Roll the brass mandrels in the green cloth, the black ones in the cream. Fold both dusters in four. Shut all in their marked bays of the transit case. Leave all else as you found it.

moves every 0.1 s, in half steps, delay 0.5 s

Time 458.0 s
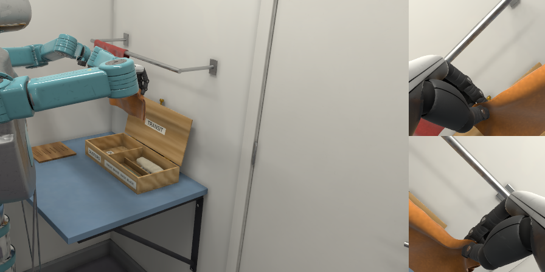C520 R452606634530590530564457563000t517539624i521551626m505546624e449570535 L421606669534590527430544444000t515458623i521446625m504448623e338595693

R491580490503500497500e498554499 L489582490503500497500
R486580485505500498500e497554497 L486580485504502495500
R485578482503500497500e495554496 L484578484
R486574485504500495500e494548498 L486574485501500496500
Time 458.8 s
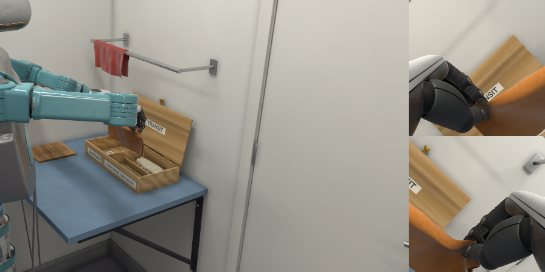C520 R451642631532589532564455562000t517539624i521551626m505546624e450592535 L420642667535589528430545445000t515458623i521446625m504448623e331612689

R493558495506500496500 L493558495504500495500e497526484
R495552496504500495500 L495552496504500495500
R497544497504500495500 L497544497504500495500
R499526497 L499526497
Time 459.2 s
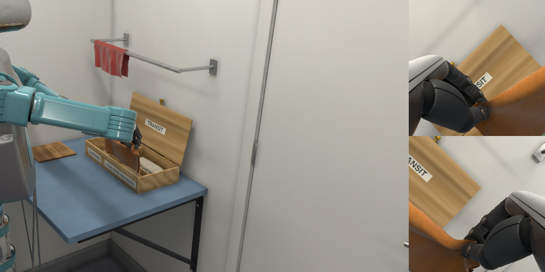C520 R449658628534588534563452561000t517539624i521551626m505546624e448603535 L417658664538587530432549446000t515458623i521446625m504448623e329620686

hold
R500500500
hold
hold
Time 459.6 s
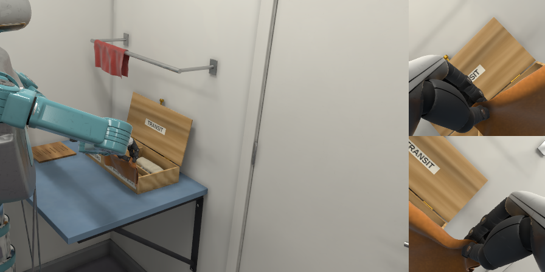C520 R447671627538585537561447559000t517539624i521551626m505546624e445612535 L416671663542585533434553447000t515458623i521446625m504448623e328625683

hold
R500508500 L500508500
R502516501 L499518502
R502522501 L500524500501500498500
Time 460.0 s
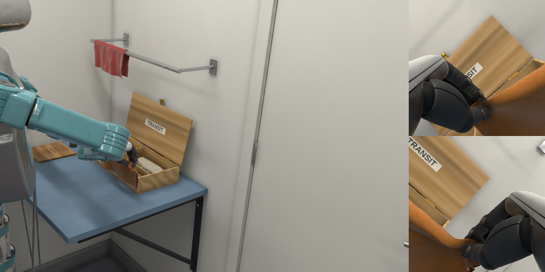C520 R447674627539584538560446559000t517539624i521551626m505546624e444615535 L416674662543584534434554448000t515458623i521446625m504448623e328627682

R499524502 L500524500
R497524501503500499500e492512506 L500524500
R498524499e492510506 L500524500503500499500
R497526497501500498500e492512504 L499524497
